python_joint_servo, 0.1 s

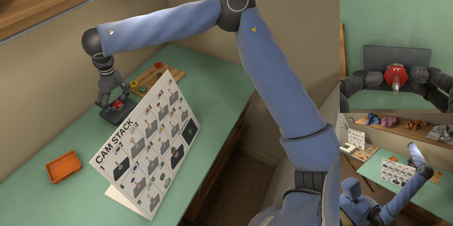R joints 130 17 -127 82 -72 40 56, 867 -114 56, -1 0 -100, -6 100 0, 47, tips 0 -35 158, 15 34 160, -15 34 160. Torso joints 335. Base. Camera 245 228 738, 44 -49 -75, -77 -64 -3
arm.servo_j([2.262, 0.293, -2.223, 1.431, -1.264, 0.704, 0.970])
arm.gripper.move(0.047)
arm.move_thumb(0.000, -0.035, 0.158)
arm.move_index(0.015, 0.034, 0.160)
arm.move_middle(-0.015, 0.034, 0.160)
torso.move(0.335)
base.move(0.000, 0.000, 0.000)

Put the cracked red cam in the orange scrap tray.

arm.servo_j([2.262, 0.294, -2.222, 1.431, -1.263, 0.703, 0.971])
arm.gripper.move(0.046)
arm.move_thumb(0.000, -0.033, 0.158)
arm.move_index(0.015, 0.032, 0.160)
arm.move_middle(-0.015, 0.032, 0.160)
